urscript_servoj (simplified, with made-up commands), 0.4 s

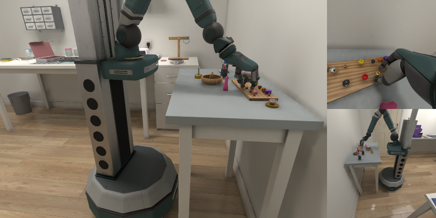R joints 12 25 125 -11 29, 582 -81 826, 20 26 -95, 82 -57 2, 12, tips 15 28 124, 16 66 125, 6 44 74. Torso joints 526. Base. Camera 477 -845 1033, -27 88 -39, 96 28 -3
servoj([0.2105, 0.4306, 2.1782, -0.1998, 0.5083])
rq_move(224)
set_thumb([0.015, 0.028, 0.124])
set_index([0.016, 0.066, 0.125])
set_middle([0.006, 0.044, 0.074])
set_torso([0.526])
set_base([0.000, 0.000, 0.0000])

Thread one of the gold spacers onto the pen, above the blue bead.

servoj([0.2117, 0.4309, 2.1788, -0.2007, 0.5078])
rq_move(244)
set_thumb([0.015, 0.033, 0.124])
set_index([0.016, 0.061, 0.125])
set_middle([0.006, 0.044, 0.075])
